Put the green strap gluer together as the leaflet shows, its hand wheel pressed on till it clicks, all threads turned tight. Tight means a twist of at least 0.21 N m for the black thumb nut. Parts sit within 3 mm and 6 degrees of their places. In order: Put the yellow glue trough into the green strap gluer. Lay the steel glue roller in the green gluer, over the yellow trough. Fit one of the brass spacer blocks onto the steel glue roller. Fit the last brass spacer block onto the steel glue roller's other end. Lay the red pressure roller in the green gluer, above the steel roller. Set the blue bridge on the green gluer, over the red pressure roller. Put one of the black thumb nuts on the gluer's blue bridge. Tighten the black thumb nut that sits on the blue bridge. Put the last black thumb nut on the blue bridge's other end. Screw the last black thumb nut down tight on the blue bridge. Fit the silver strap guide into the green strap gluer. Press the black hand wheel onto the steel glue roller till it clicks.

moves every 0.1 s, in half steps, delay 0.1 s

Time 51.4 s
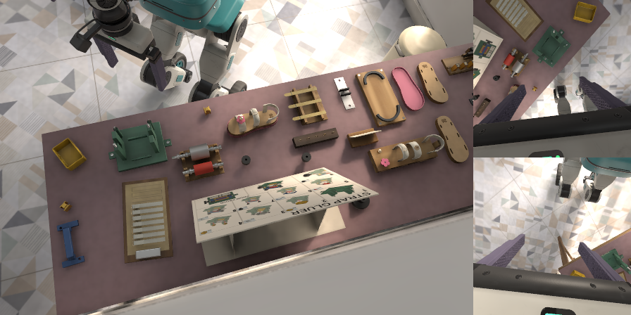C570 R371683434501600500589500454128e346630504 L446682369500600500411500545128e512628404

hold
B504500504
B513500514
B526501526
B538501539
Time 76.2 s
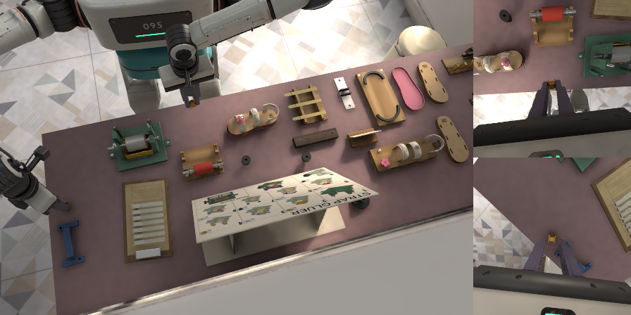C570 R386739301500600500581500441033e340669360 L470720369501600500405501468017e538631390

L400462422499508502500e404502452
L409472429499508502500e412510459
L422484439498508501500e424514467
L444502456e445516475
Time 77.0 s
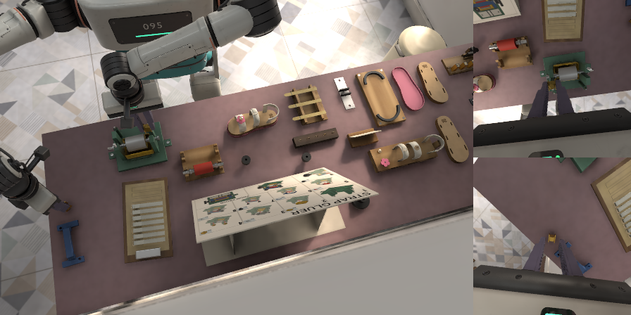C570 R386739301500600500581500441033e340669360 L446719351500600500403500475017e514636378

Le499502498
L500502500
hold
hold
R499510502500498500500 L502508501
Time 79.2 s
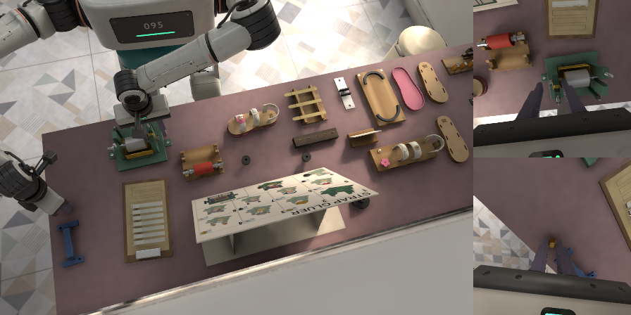C570 R386748301500600500582500443018e339672359 L448733351502600501404502473044e514641374

R498482499500500500504 L481482494
R500460500500498500500 L483460495e502482513
R503434503 L497440497e509474519
R516414517500490500500 L526436495e532476520
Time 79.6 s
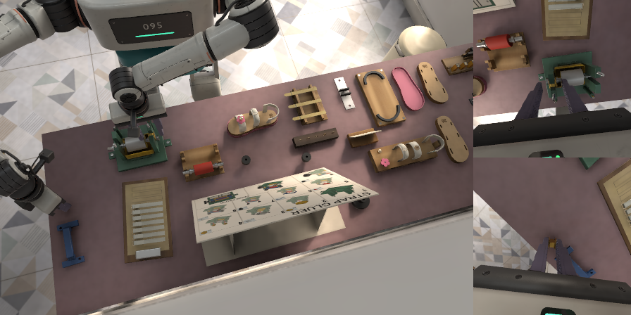C570 R386744301500600500582500443018e339671360 L446729351501600500404501473046e513639375

R531408536500480500500 L562446489e558482522
R546418556499468502500 L594462485e580492526
R563438575502456501500 L617476479e595502531
R571456588502448501500 L622486478e593508530
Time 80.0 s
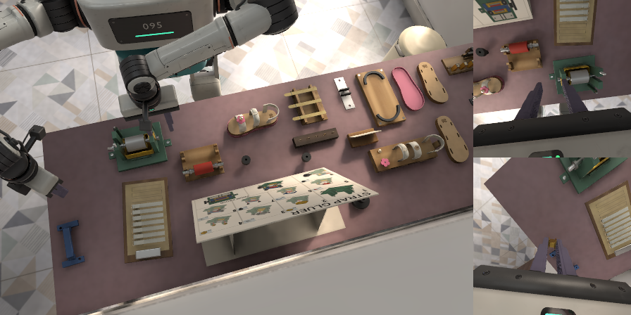C570 R392725309500600499590499456018e339664362 L458718349500600500404500473046e525635381

R577464592502446501500 L608492481e579510530
R576470594502448501500 L584496486
R575474592502448501500 L555496492
R567480581502452499500e531474488 L531498495
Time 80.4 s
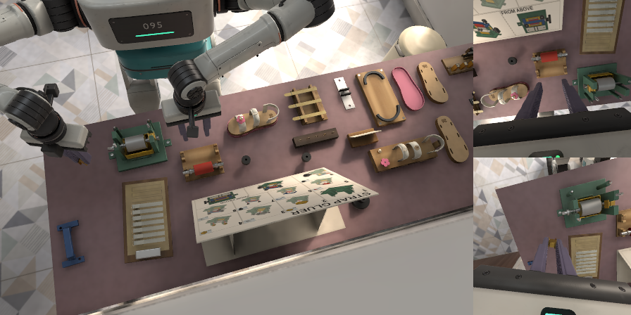C570 R411715331499600499600501499018e344657361 L483715344499600500404499473046e545638388

R555492567502460499500
R540508548502474499500
R522528525502486499500
R510536509
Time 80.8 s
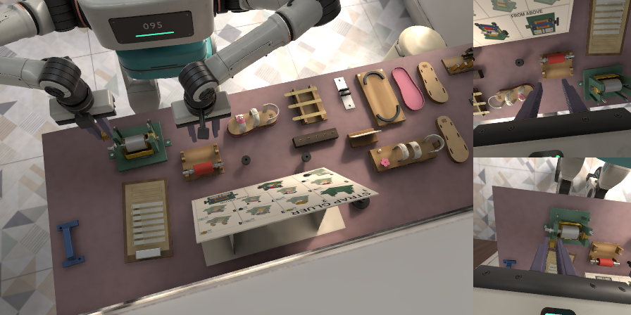C570 R421714343499600499597501524018e348654359 L486715344500600500404500473046e546638388

R501534502
R500522500500500500500
R500510500
hold
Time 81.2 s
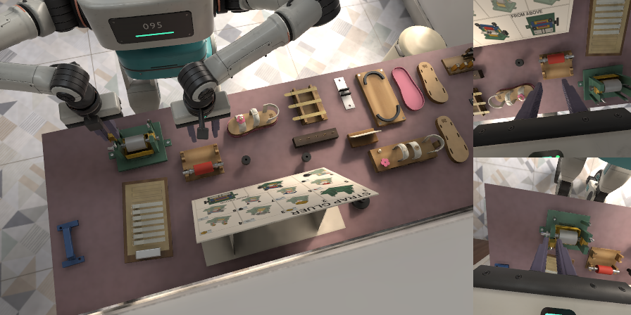C570 R422721345500600500596500526018e348658357 L486715344500600500404500473046e546638388

hold
R500508500
R499518498
R498522499
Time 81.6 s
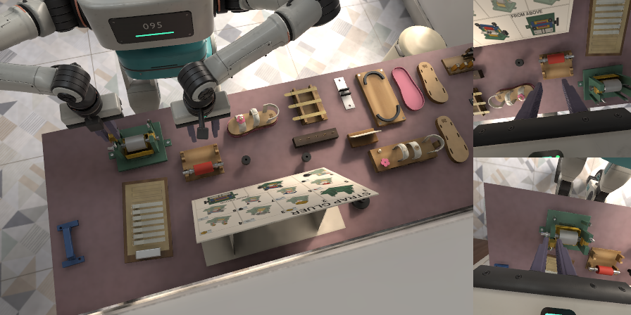C570 R422722345500600500596500526018e348658357 L486715344500600500404500473046e546638388

R500522500
R500534500
R500542500e499512496
R500536500e501506498
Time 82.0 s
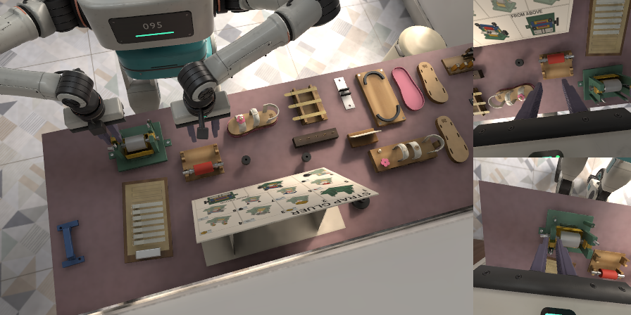C570 R422730344500600500596500526018e348661356 L486715344500600500404500473046e546638388

R500524500e501506498
hold
R500504500
hold
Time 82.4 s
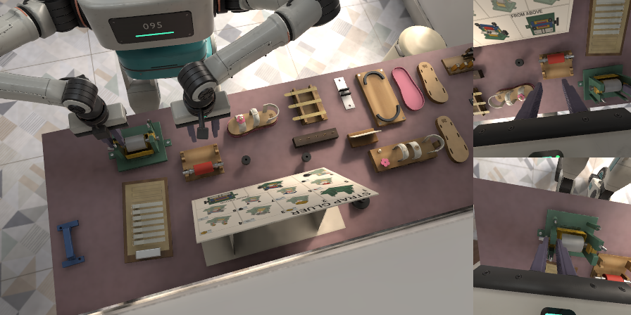C570 R422733344500600500596500526018e348662356 L486715344500600500404500473046e546638388

hold
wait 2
R500502500500502500518
L501500498500498500500
L501502496500492500500
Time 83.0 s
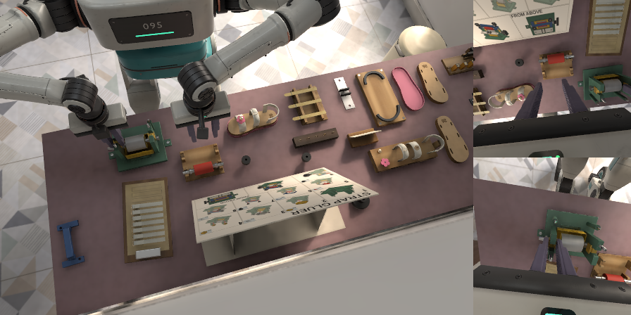C570 R422733344500600500597500526018e348662356 L486715344500600500404500473046e546638388

R500500500 L500506494500480500500
R500498500 L497512489500462500500
R500492500 L496518484500446500500e481492494
R500482500 L496524478500432500500e477490493
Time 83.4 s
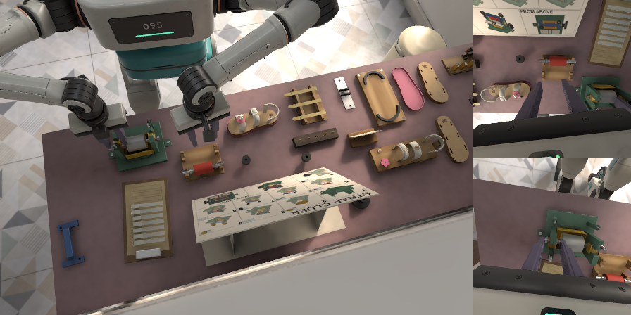C570 R422733344500600500597500525036e348662356 L485718341500600500415500448046e543638387

R500470500 L497528474500422500500e474492490
R501450498 L497530474500416500500e474494488
R499436498500504500500 L497530474500416500500e474496488
R494446486500520500500 L495534475500416500500e472496487
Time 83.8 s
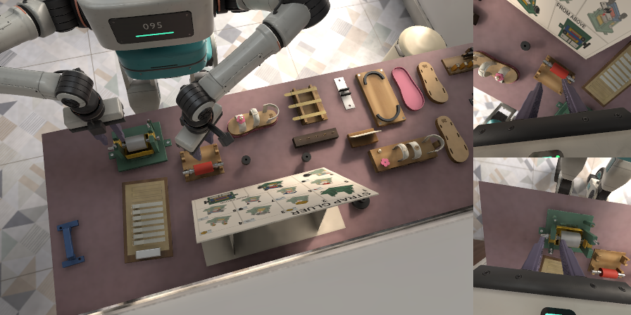C570 R422724344500600500597500525036e348659357 L485723336500600501454501411046e539636386

R486464469500538500500 L495538474498418499500
R479482452500560500500 L497540476498426499500e487516481
R474496440500576500500 L498538480499438502500e495522482
R474506436500584500500 L498534487499460502500e496516486
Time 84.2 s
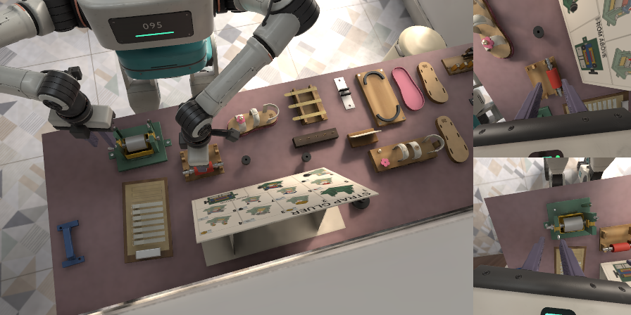C570 R417718334500600500598500482036e347656359 L484733331500600501517501401046e533639381

R472512433500586500500 L500528494498480499500e500516487
R472514433498586499500 L501516498
R472514433498586499500
R470514433498588499500 L499500502500500500500
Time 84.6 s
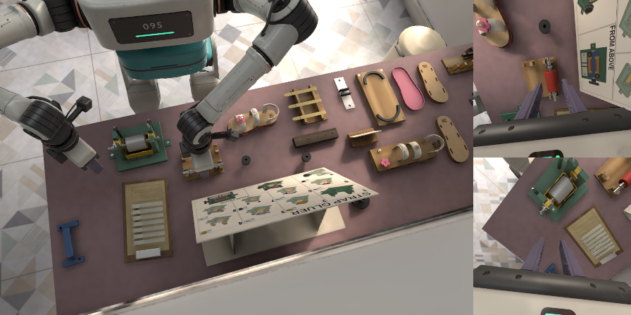C570 R411720320500600500566500425036e347657358 L484736330500600500526500403046e533641379

R472514433500588500500e512498493
R472514433500586500500e515496492 L500500500
R472512433498586499500e516500488
R472514433498586501500e519504487
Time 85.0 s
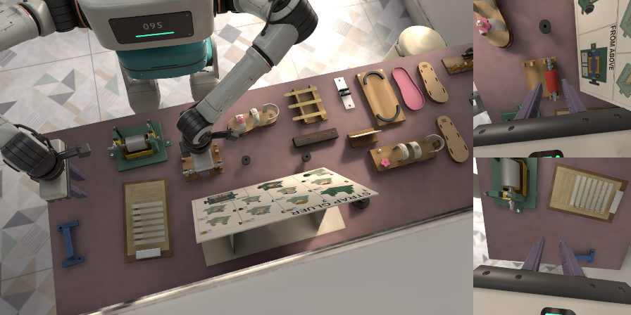C570 R405724305500600501504501400036e350657356 L484736330500600500526500403046e533641379

R472516433498586501500e524506484
R472516433498586499500e526506483
R472514433498586499500
R472520433498586499500
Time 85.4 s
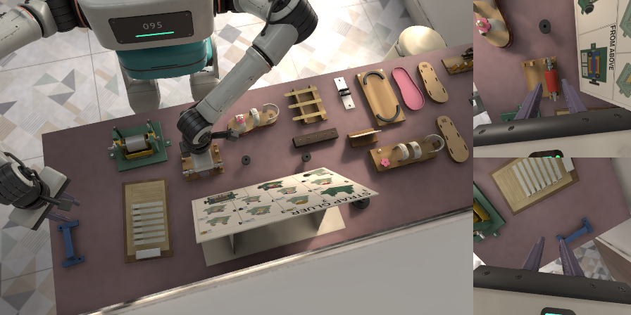C570 R398727290500600501441501419036e357659352 L484736330500600500526500403046e533641379

R474526434498584499500
R476538442499576502500
R479546452499562502500
R488542471498536499500
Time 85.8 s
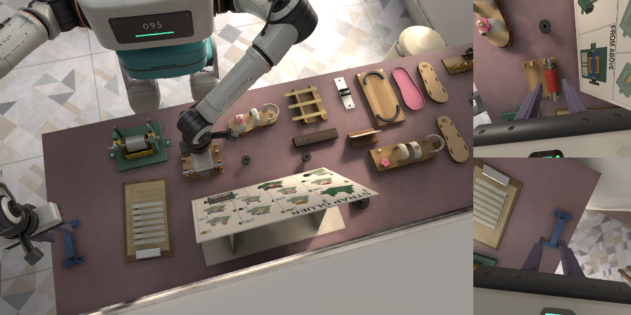C570 R393734278500600501409500459036e364663348 L484736330500600500526500403046e533641379

R495532488498514499500
R499518498
hold
hold
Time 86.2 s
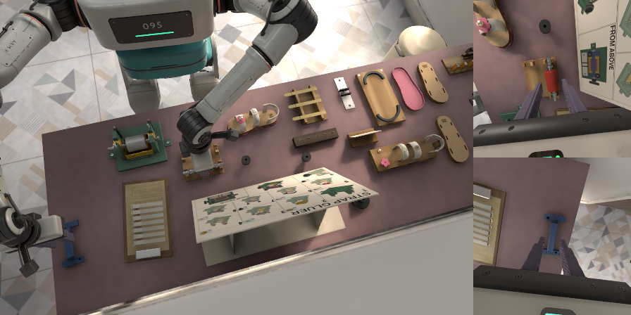C570 R392739276500600501405500470036e366667346 L484736330500600500526500403046e533641379

hold
L500510500
L500522500
L500534500
L501538502e506524487
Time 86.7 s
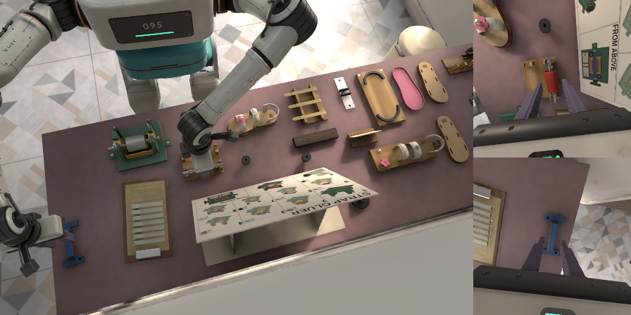C570 R392739276500600500405500470036e366667346 L484739330500600500526500403046e533642378

L499534502e512528489
L500524500e509522490
L500514500
hold
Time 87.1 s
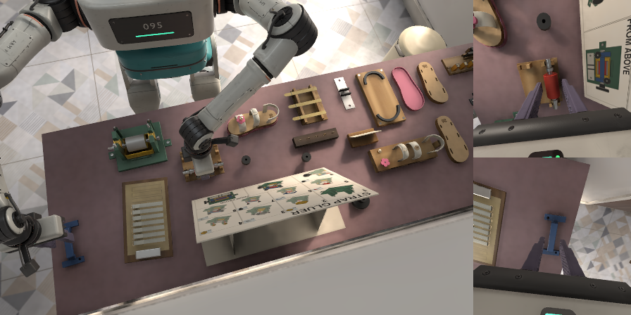C570 R392739276500600500405500470036e366667346 L484746330500600500526500403046e535647375

hold
hold
L500500500500498500479
hold
hold
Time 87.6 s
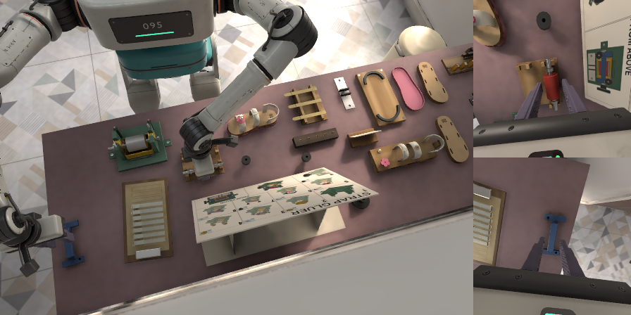C570 R392739276500600500405500470036e366667346 L484747330500600500527500404046e534647375

hold
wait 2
L500496500500500500493
L500486500
L500472500
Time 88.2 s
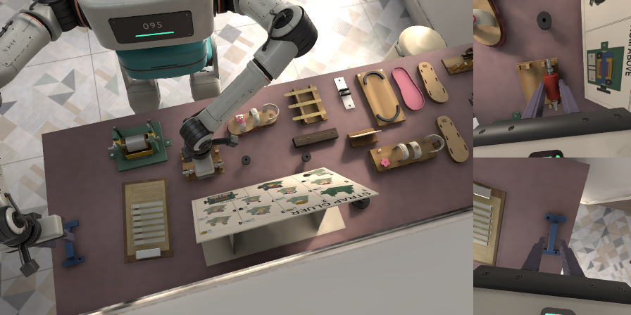C570 R392739276500600500405500470036e366667346 L484746330500600500527500404031e535647376

L496448501
L488426505
L463418512500500500504
L437424521
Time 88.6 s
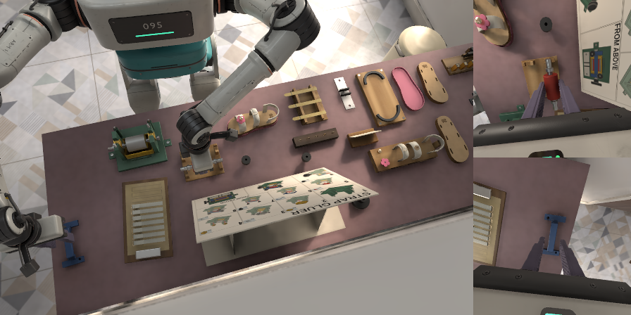C570 R392739276500600500405500470036e366667346 L483736331500600500526500404031e535643378

L412440530e442466505
L395454535e429470501
L388462537e423478498
L388466539e423482500
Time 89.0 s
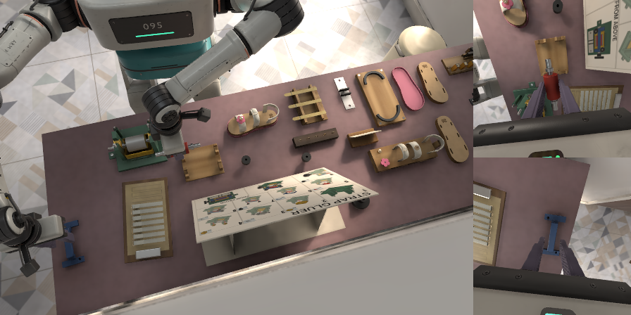C570 R392739276500600500405500470036e366667346 L461721338500600500526500404031e519635379

L395472537e422488502
L402478533499502502500e428494503
L424492525
L449508518
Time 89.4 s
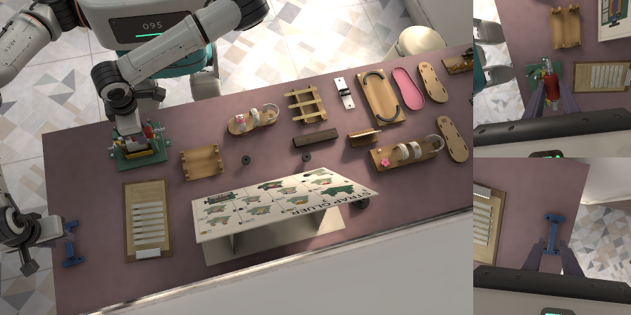C570 R392739276500600500405500470036e366667346 L441716345500600500526500403031e506633380

L472528510
L491544503
L500542500
L502530499
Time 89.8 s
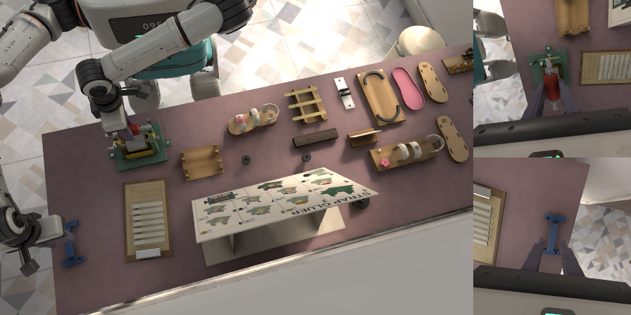C570 R392739276500600500405500470036e366667346 L434723347500600500526500403031e500636378

L502514501
L500504500
hold
hold
R501510498 L500506500501498498500
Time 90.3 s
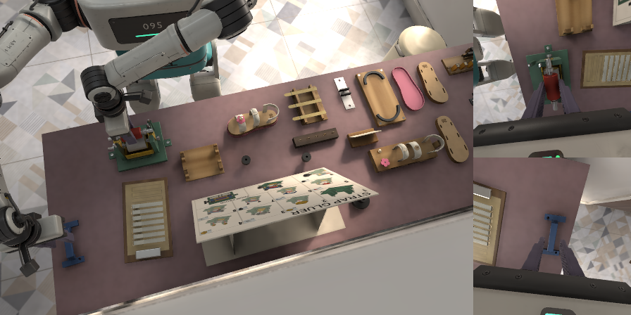C570 R392739276500600500405500470036e366667346 L434726347500600500526500403031e500637377

R501522498 L501514498
R501534498 L501520498
R500540500 L500518500
R501534498 L499516502
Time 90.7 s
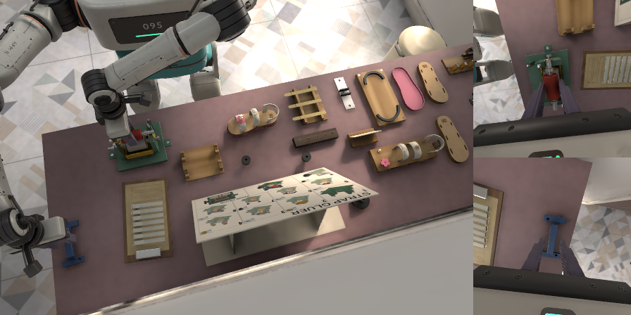C570 R392745275500600500405500470036e366670345 L434729347501600500526500404031e498638376

R500526500 L500514500
R500514500 L500510500
hold
hold
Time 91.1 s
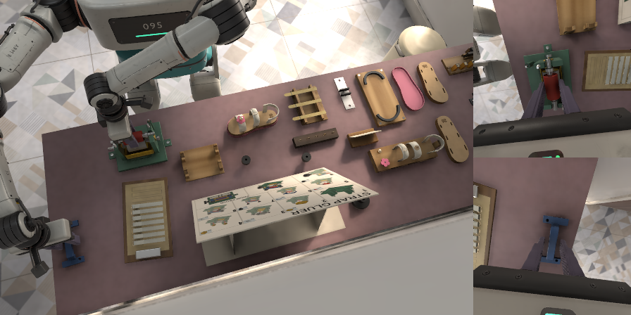C570 R392750275500600500405500470036e366672345 L434731347500600500527500404031e498639376

hold
L500500500
hold
hold
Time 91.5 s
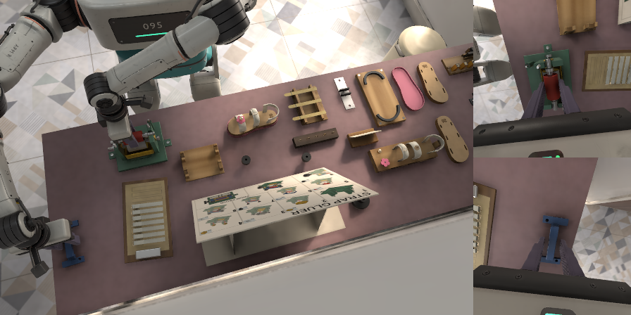C570 R392750275500600500405500470036e366672345 L434731347500600500527500404031e498639376

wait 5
R500500500500500500476 L500500500500500500511
hold
hold
hold
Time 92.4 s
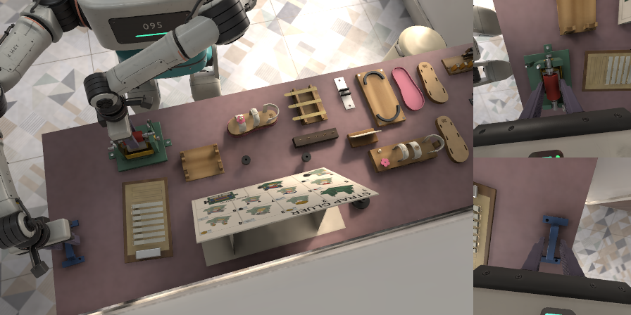C570 R392749275500600500405500470036e366672345 L434731347500600500527500404042e498639376

hold
hold
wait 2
R500498500499502502493 L500498500
R500484500 L500488500
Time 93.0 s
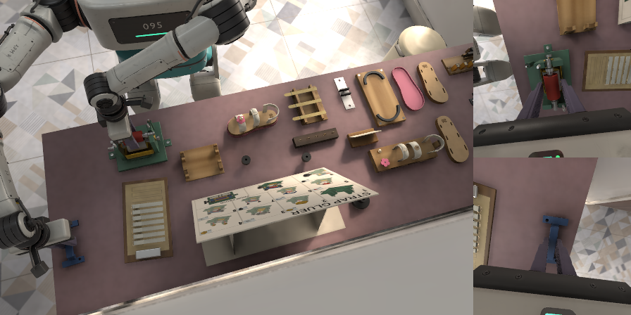C570 R392749275500600500405500470018e366672345 L434731347500600500527500404042e498639376

R502464501500498500500 L502472499
R505434506500496500500 L506456500
R508414515500490500500 L515446500
R521410540500476500500 L542454498
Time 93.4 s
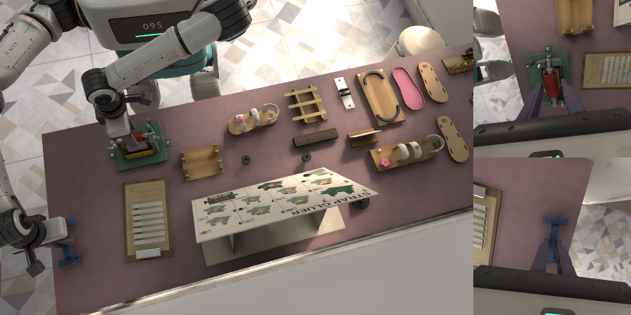C570 R393739276499600500405499468018e365666346 L435724347500600500527500404042e501636378

R537422565500460500500 L574472497
R552446591500446500500 L604490496
R561468608502436501500 L619504494e596488521
R565480616502430501500 L625512494
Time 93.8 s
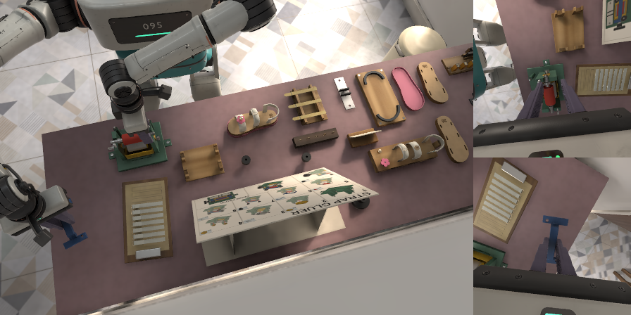C570 R402724292499600498421499439018e356657353 L453719346500600500526500404042e520633381

R567484616502428499500 L627512495
R567484618504430499500e489482515 L627512495
R569484619504430499500e503478509 L625512494
R569484617502428501500 L625512494
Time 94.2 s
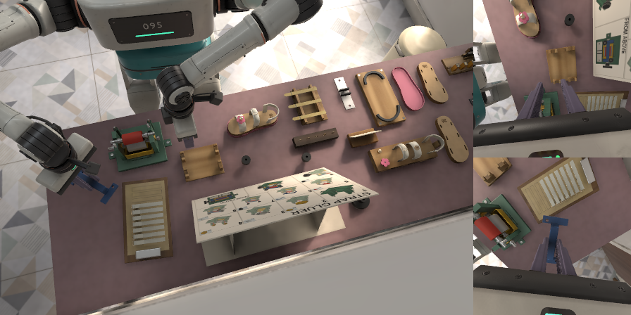C570 R417720318500600499464499407018e352652357 L481722345500600500526500404042e542635389

R566486614502430501500 L627512495e578520547
R559488603502438499500 L627512495e573524547
R547492585502448499500 L625512496e578546545
R535500559504464501500 L625512494e575554543
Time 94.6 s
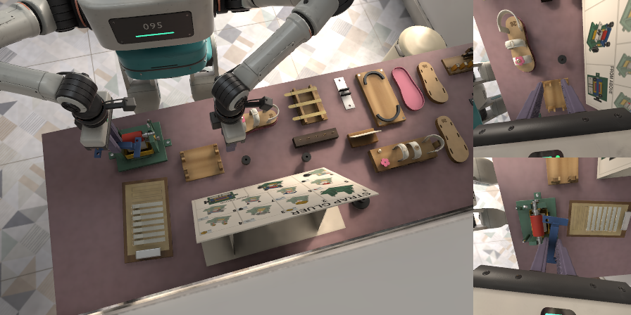C570 R430717341500600498512498401018e357649357 L509724344500600500526500404042e561643399

R521504534502480501500 L626512492e566560543
R510504516502492499500 L626512492
L625514494
L623516493e537548536
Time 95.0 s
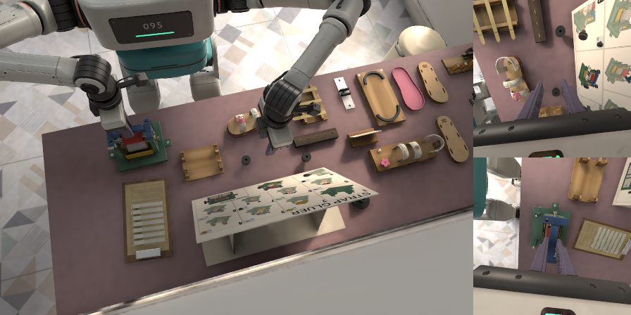C570 R434718347500600500526500403018e359648356 L537727342500600500526500404042e573654410

L617522494
L593536495
L564546496
L532542497
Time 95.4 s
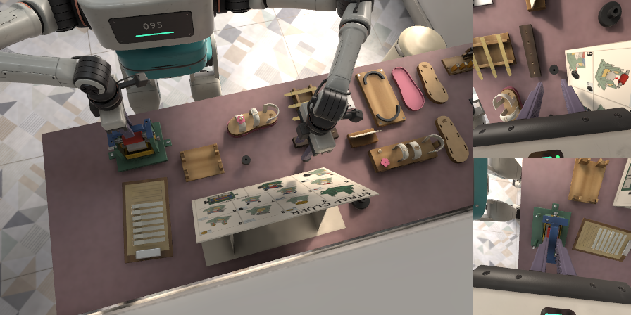C570 R434718347500600500526500403018e359648356 L560734341500600500526500404042e578663414

L511530497
R500498500 L502514499
hold
hold
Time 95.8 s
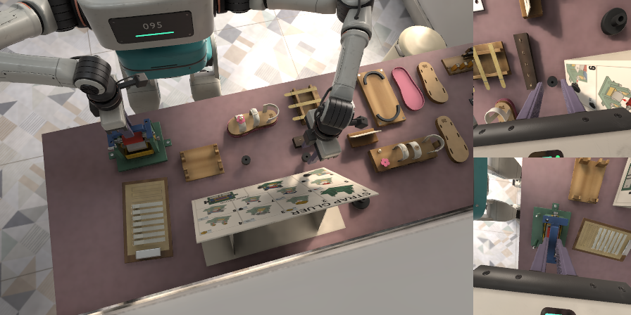C570 R434718347500600500526500403018e359648356 L563739341500600500527500404042e579664414

R500502500 L498502499
R500508500 L498516499
R501516502501500502500 L500530500e503518497
R502520501 L500538500e505526497
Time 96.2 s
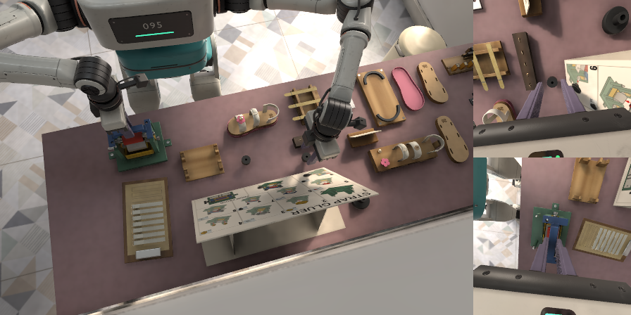C570 R434719347500600500526500403018e359649355 L563743341501600500526500404042e579666414

R500520500 L500536500e503518497
R498522499 L500520500
R500522500 L498506499
hold
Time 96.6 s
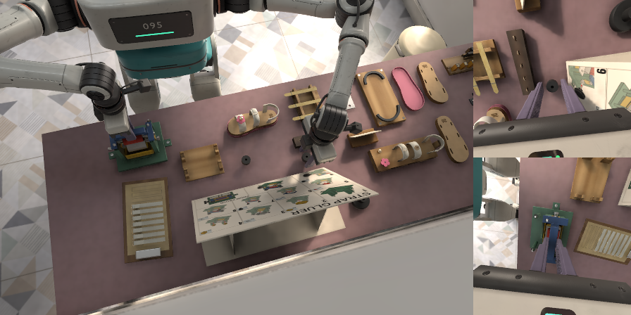C570 R434724347499600501526501403018e360650354 L562747341501600500527500404042e579669413

R500502500
hold
hold
R500502500500500500525 L500500500499500502478
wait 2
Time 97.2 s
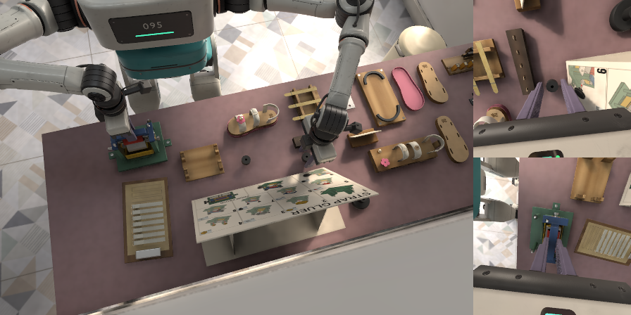C570 R434725347499600501526501403018e360651354 L562748341500600500527500404042e579669413

hold
hold
hold
R500492500 L500492500500500500492
R500478500 L500478500
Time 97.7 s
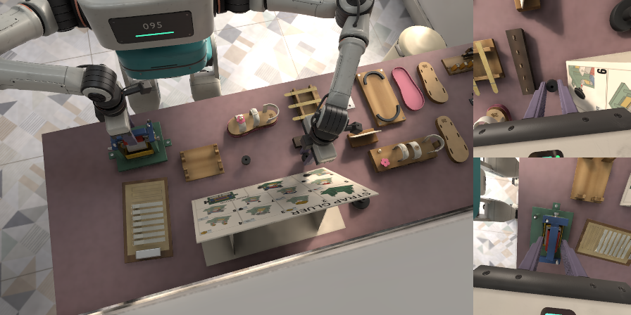C570 R434725347499600501526501403043e360651354 L562747341500600500527500404026e579669414

R494464484 L498452501500498500500
R485456460 L491426502501492498500
R473464431 L470412503501478498500
R461478400e487510502 L439414507500460500500e485458493
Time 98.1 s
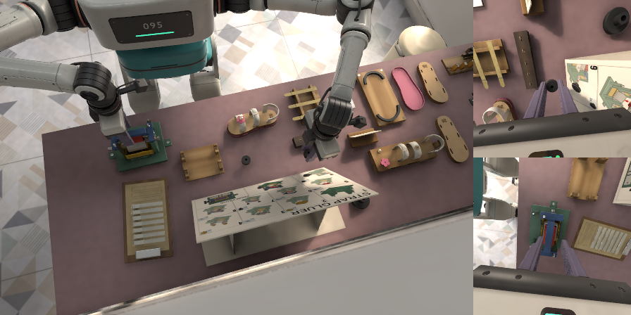C570 R432718343499600501526501403043e359650355 L562737341500600500529500404026e579666414

R453492379e492514498 L412432509500440500500
R450498374498500499500 L388458512502422501500
R451500372 L376476515501412502500
R451500372 L372482516499410502500
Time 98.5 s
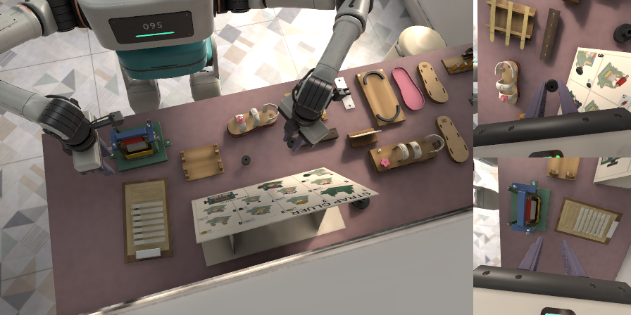C570 R423715319500600501526501403043e357653354 L543723343501600500567499426026e575657411

R455500380 L372484516499410502500e455450461
R460502392 L372486516499410502500e444444458
R467502415 L373484514499410502500e436444458
R479500444 L373484514499410502500e425442458
